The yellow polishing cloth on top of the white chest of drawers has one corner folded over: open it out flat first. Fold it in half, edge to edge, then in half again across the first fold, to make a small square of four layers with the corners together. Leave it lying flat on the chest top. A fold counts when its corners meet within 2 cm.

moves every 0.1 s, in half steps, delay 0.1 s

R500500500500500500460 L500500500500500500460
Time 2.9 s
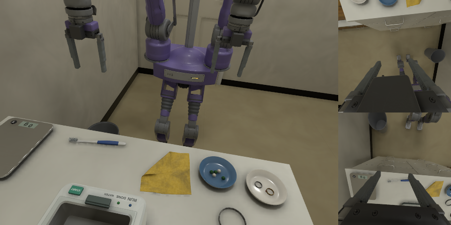C538 R440578398500600500599500484080e478501494 L554577403500600500401500516080e575493503

R514506489498504500460 L496506484497508503460
R534514470496508501460 L489514459492520508460
R553520451495510503460 L482524438488528511460
R565526440493512504468 L479530423487530513467
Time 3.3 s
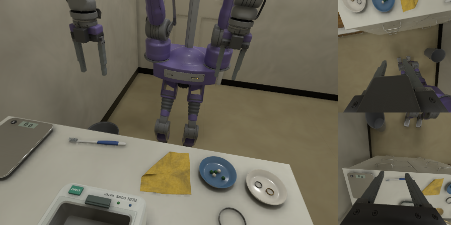C538 R445580394499600498598500480053e478501493 L552579397496600496403497526039e574493500

R572530437492514502500 L475532415485530514500
R574530436492512502500 L473532414484530512500
R573530434494512501500 L473534414486530511500
R571532435494512501500 L473536414487530513500
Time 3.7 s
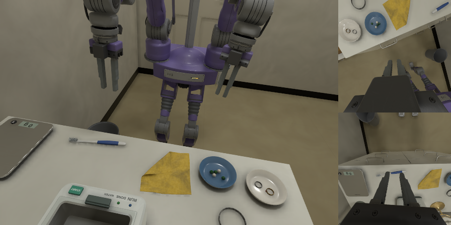C538 R461586380497600493596501471028e481505486 L546586379485598488412493548013e572497488

R571534435493512504500 L473536414487530513500
R574534436493512504500 L471536416484530512500
R574534436492512502500 L471538418484530512500
R572534437492512502500 L469538417485530514500
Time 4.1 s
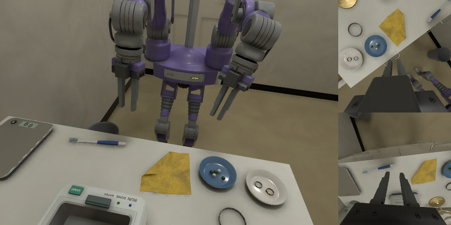C538 R477594366493599489592502462028e485511476 L540594361473595483427491567013e571504472

R570538437492512502500 L467540417487530513500
R572540437494512501500 L468542419487530513500
R570542437494512501500 L464544424486530511500
R568546440492512502500 L463546426484530512500
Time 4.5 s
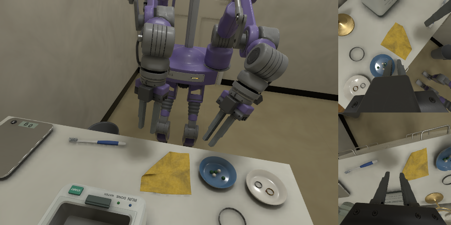C538 R492602352491598485588501453028e491522465 L533603343459589481445492583013e570517456

R563550443493512504500 L460548433485530514500
R558552448493512504500 L460550441487530513500
R546552459494510501500 L463548455488526511500
R529552475496506501500 L467542471490520508500
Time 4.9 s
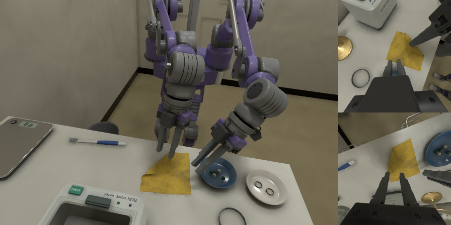C538 R506613340487597481584501445028e498537455 L524614329447583483466497594013e568536442

R514536489 L476526485493512506500
R505514497 L488510494
L500502500
R500500500
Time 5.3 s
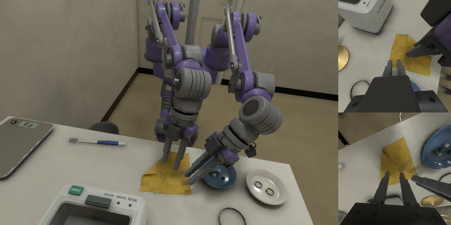C538 R509619338486597480583500444028e501545452 L520619326443581484473500596013e567546437

L500500500
R500516498498500500500 L493516495
R502540498495500503500 L482540492
R502546498495500503500 L482546492
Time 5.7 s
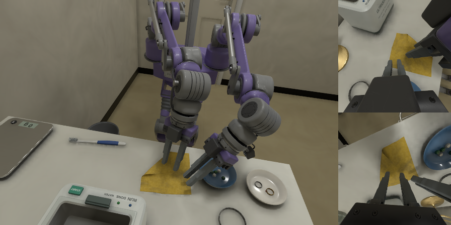C538 R508622337486597479583500444028e501545452 L520621325443581484473500596013e567547437

R502534498 L491536496
R500518500 L498520500
hold
hold
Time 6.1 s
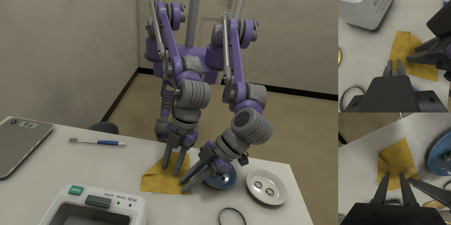C538 R509627337484596477583500444028e501546452 L518626325443581484473500596013e566552435

R500510498500500500491
R496506501 L500510498
R493502504502500498490 L500508498
R490502502502500498490
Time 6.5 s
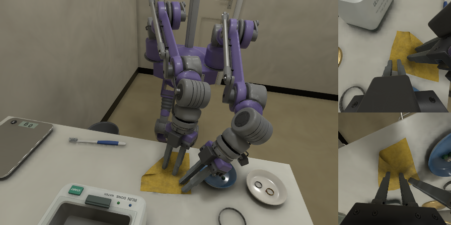C538 R508627338484596477583500444019e501545452 L518626325443580484473500596013e566552435

R490502502500500498491
R491502504500500500492
R491502504
R494502501500500500495
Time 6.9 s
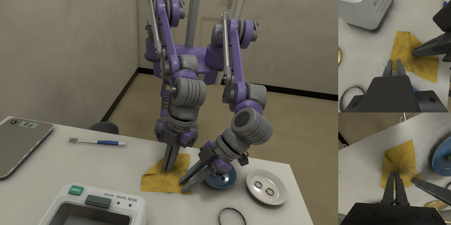C538 R507627339485596477583500444004e500543453 L518626325443581484473500596013e566552435

R496500501
R496488501
R494476501
R496480501
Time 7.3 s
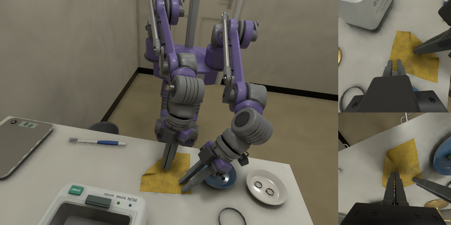C538 R506625340485596477583500444002e500541454 L518626325443581484473500596013e566552435

hold
hold
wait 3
R500504498
R499504496
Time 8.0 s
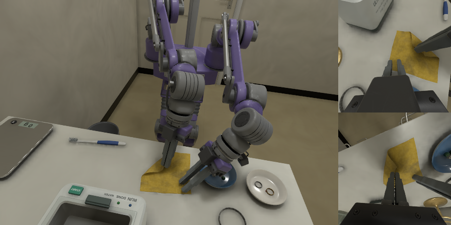C538 R505623340485596477583500444002e499540454 L518626325443581484473500596013e566552435

hold
hold
hold
R488488511502508500500
R476478522503516497500
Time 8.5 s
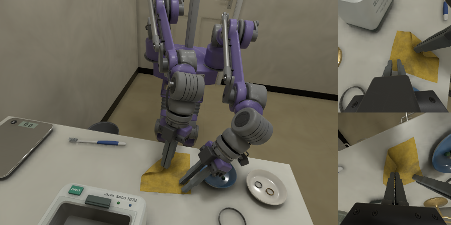C538 R505623340485596477583500444002e499540454 L518626325443581484473500596013e566552435

R468484530505520497500
R464496533505520497500
R464506531503518497500
R466516530503518497500
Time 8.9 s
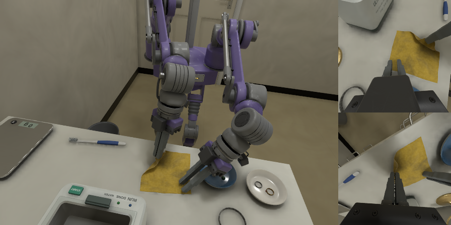C538 R499620346484597481575500434002e497534457 L518626325443581484473500596013e566552435

R473528525505518497500
R481534517503518497514
R489524507
R496510501502504500500
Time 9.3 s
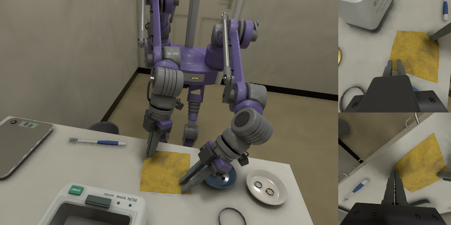C538 R493626351484598486564500424007e494532458 L518626325443581484473500596013e566552435

hold
R500502500
R495502505
R490504510
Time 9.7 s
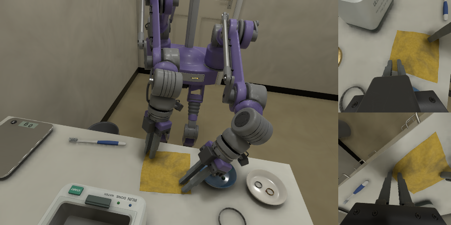C538 R492626352484598487564500423016e494533458 L518626325443581484473500596013e566552435

R487504513
R487502513 L500506500500502498517
R487502513 L501492506500506498500
R489502513 L501476514501512496500
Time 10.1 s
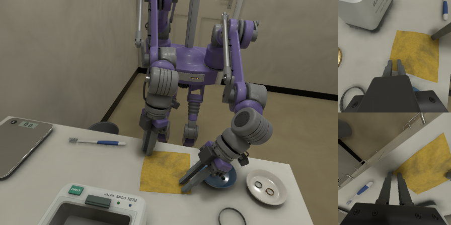C538 R490627355484598487564500423016e493530459 L518626325443581484474501597017e566552435

R494502510 L505464530501524496500
R497504505500500500514 L506464546499534494500
R500494500503506495500 L508472556499536494500
R502482500506512488500 L508480564498536492500
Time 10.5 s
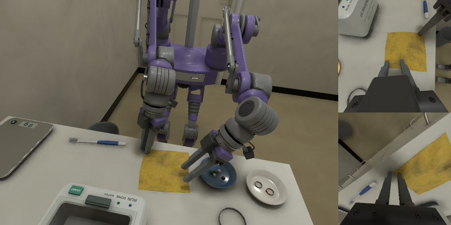C538 R488627356484598487564500423019e492528460 L519619333444583495493502600030e566548436

R504472499509516484500 L509488568498538492500
R506468499510520481500 L509492568499538494500
R512476497512522481500 L509498559501536494500
R518484496512522479500 L507504552500536492500
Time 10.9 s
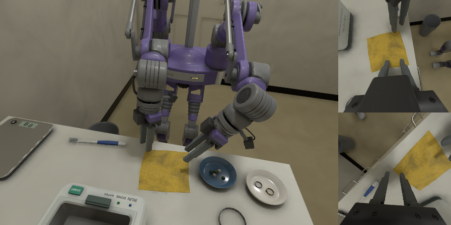C538 R489621356495600495552498415030e490530459 L521617347449586508521503598030e566538441

R520496496510522479500 L505512540500538492500
R516504496510520481500 L505516530501536494500
R510506498508512488500 L502512516499522496500
hold
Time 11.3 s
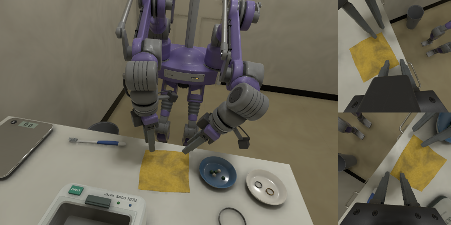C538 R493620355509600503539499408030e488536456 L522619355457588520546502589030e565537441

hold
hold
hold
hold
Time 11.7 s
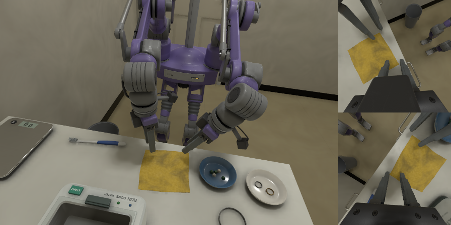C538 R493620355510599503538499408030e488537455 L522619355458588520547502588030e564538441

hold
R500500502
hold
hold
hold
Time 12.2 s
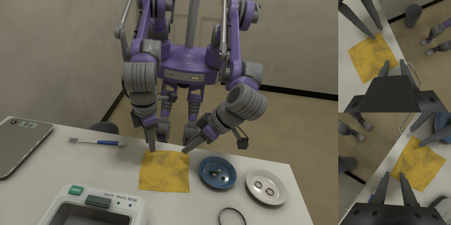C538 R493620355510599503538499408030e488536455 L522619355458588520546502589030e565538441

R493524506 L501524504
R488544509 L501544506
R489540507 L499540504
R496522501500500500490 L500524500500500500490
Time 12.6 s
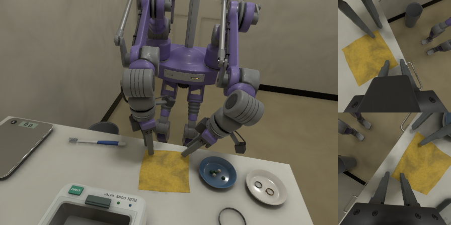C538 R492626357510599503538499408030e487537455 L522625356458588520546502589030e564539441

R501510496 L497512497
R502506491500500500480 L496506493500500500480
R504506489 L496506491
R502506489500500500495 L495506489502500500495
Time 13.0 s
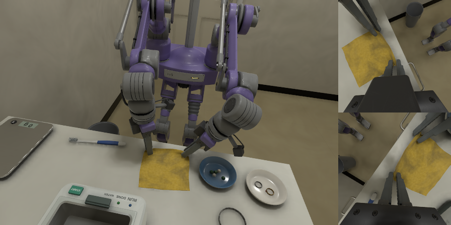C538 R492627356510599502538498408009e487538454 L521627355457588520546502589010e564541440

R503506487500500500495 L495506487502500498495
R503506487 L495506489
hold
hold
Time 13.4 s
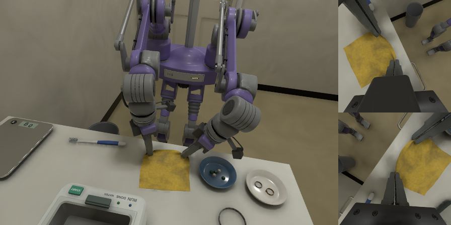C538 R493627354510599503538498408002e488541453 L520627353458588521547501588002e564544438

hold
R500488490497514497500 L500488490500486500500
R500472482494526491500 L498472482500472500500
R499464476492532490500 L499464476500466500500
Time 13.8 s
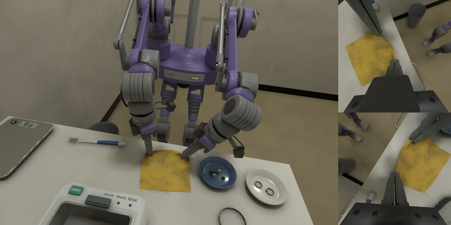C538 R493626352512599500532497405002e488540453 L520625352457588518540501592002e564543439

R498464472492532490500 L498464472500466500500
R498470466492532490500 L498472466500468500500
R499478461492532490500 L498478462500468500500
R499484457492532490500 L497484458500466500500
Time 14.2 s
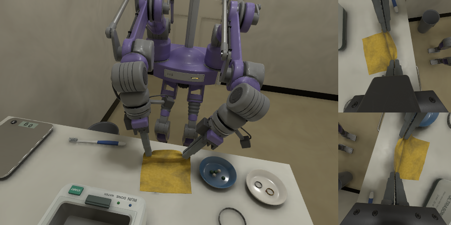C538 R492619346519598491508489401002e486539454 L520618345453588507516501599002e565539441

R499486457490532490500 L495490458500466500500
R498494455490532490500 L495496458500468500500
R498500455492532490500 L496500456500468500500
R498508455492532490500 L496510456500466500500
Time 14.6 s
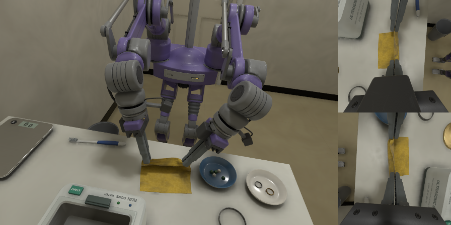C538 R492616336523595479483483403002e485542453 L519616336453588496491500600002e564541440

R499516457492532490500 L497518460500466500500
R499526467492532490500 L497528470500468500500
R498532480492530490500 L500532480500470500500
R500522490494518493500 L500522490500480500500
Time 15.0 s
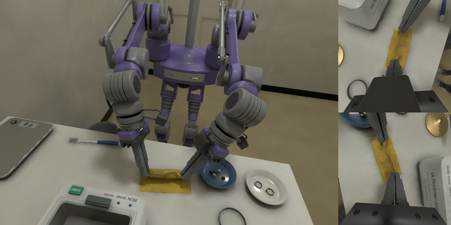C538 R492621328524592468459480411002e484547451 L518621328456588485467500594002e563545438

R500508498498506498500
hold
R502500500
hold
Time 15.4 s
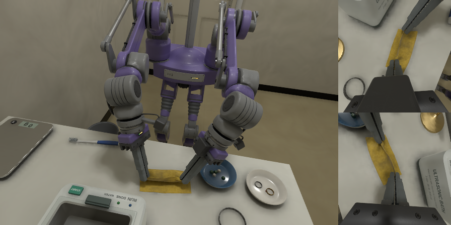C538 R492623328523591465454479414002e484545451 L518623327457588482462500592002e563544438

R503500493 L503502497
R506500490500500500520 L509502494500500500520
R505500493
R502500498
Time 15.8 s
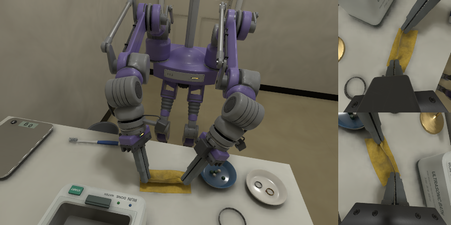C538 R492623326523591465454479414002e484547450 L519623327457588482462500592002e563545438

hold
hold
hold
R499500496498500500500 L502500498
R494498483494500501500 L505498485496500501500
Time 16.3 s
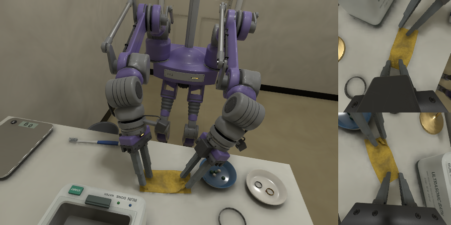C538 R493623326523591465454479414022e484548450 L519623327457588482462500592022e563545438

R490496472490500500495 L510500473492500502495
R487502470487500499500 L511506469491500504500
R488508474487500499491 L510510471491500504491
R489512480488500501500 L509512477490500502500
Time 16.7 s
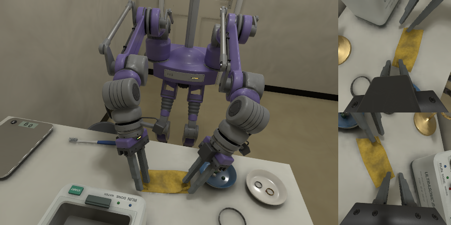C538 R491622321523588459454473416020e484551449 L521623322455587478462503592020e565549436

R490512484488500501500 L508510482492500502500
R493512487 L507512486
R495512489 L506512488498500500500
R496510493 L504508491
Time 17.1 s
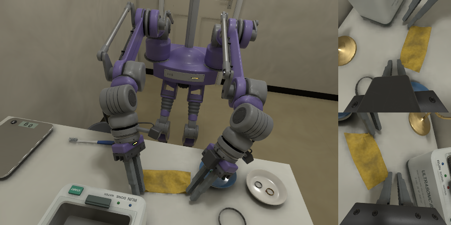C538 R489625318523585453454467418013e483552449 L523625318454585474462507592013e566552435

R497504497 L503502495
R498488498 L502486500
R495470505500502500487 L499470504500498500518
R485460526505512497500 L496466511502486500500
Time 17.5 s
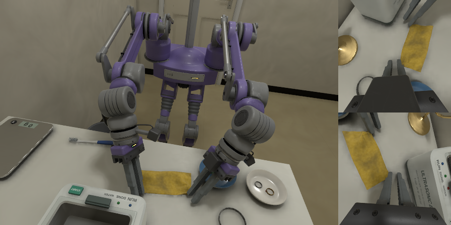C538 R488625316523585453454467418013e482554448 L523625317454585474462508592013e566553435

R471460545511522493500 L493470516504472499500
R458462559513526493500 L485476518504466499500
R451466566513528493500 L477480517504466499500
R449472573515528493500 L467482518504466499500
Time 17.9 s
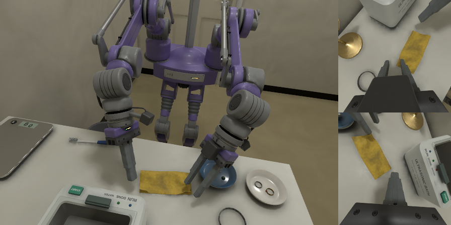C538 R483616325520587455442474423000e481540454 L522619319459585468447506584031e564542439

R447476575515528493500 L463486519504466499500
R449478575513526493500 L457490518506468499500
R447480573513526493500 L454494516506468499500
R447484573515528493500 L454496516504466499500
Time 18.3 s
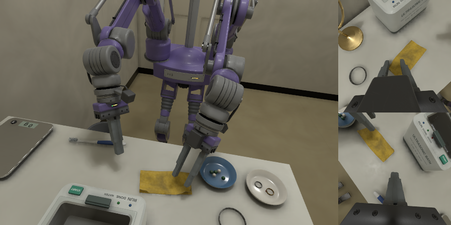C538 R471610341516590460425484435000e478524464 L514616323469587462427504569031e559534444

R447486573515528493500 L454500516504466499500
R452488570515528493500 L453502517504466499500
R457490563515528493500 L454504514506466499500
R464492551513528493500 L456506512506466499500
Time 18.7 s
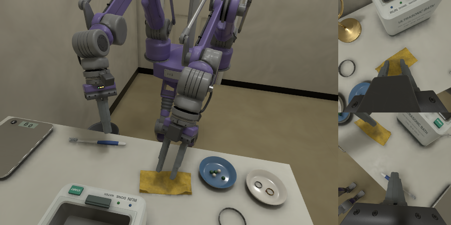C538 R461607355514593465414494449000e476515473 L505615327478588458414503551031e552533447

R474494539513526493500 L459508511504466499500
R484496520 L465508510504466499500
R495500505504504499500 L471510509504466499500
L475514508506466499500
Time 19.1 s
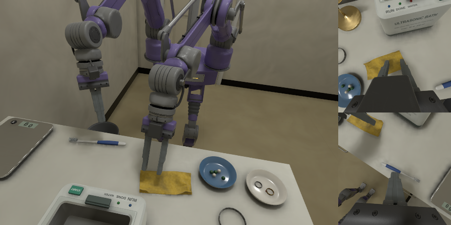C538 R454606365513595471406503467000e475512477 L496617329490590457404502527031e545537447

L482516504504468499500
R500500500 L492512502502480500500
L498504500
hold
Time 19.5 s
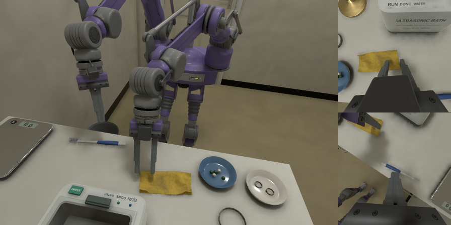C538 R454606366513595472406503467000e475512477 L491620331501591459400502503031e540544446

hold
L496524499496496501500
L491544498494492499500
L494538499496494499500
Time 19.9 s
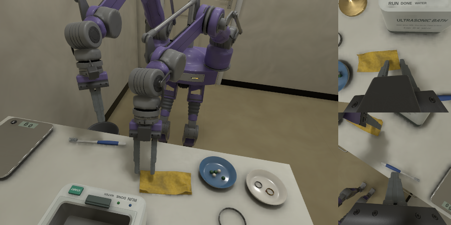C538 R454606366513595472406503467000e475512477 L491621331501591458400502502031e540545446

L500522500498498500490
L506510499
L510504500500500500479
L512506499
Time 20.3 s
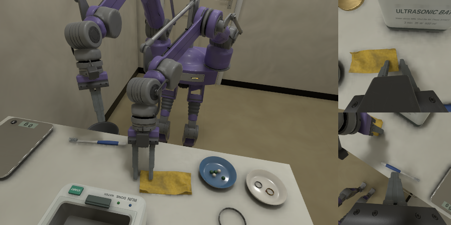C538 R454606366513595472406503467000e475512477 L490627330502590456400502499026e539547446

L510506500500500500494
L512506499502500500495
L512506499
L510506498
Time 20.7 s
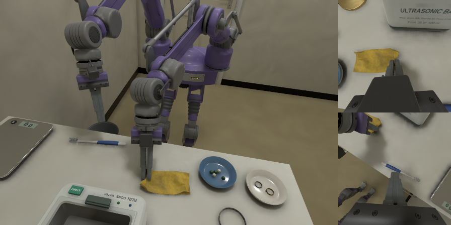C538 R454606366513595472406503467000e475512477 L493627331503590456400502499004e540545446

R503500495 L506502499500500502500
R524502478 L508486498501500514490
R549504460498500500500 L514468497502500528500
R568506446 L526460496502500534500
